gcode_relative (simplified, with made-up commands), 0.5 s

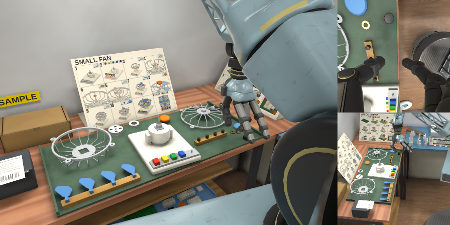R 638 -248 99, -5 0 -100, -99 -11 5, 34, tips 0 -30 176, 30 124 157, 0 28 178, -30 125 157. Camera -49 235 566, 84 -29 -46, -32 -95 1

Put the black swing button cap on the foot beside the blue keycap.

G91 G1 X18.2 Y-67.7 Z-24.6 A-0.2 B-0.5 C0.1 S34.6
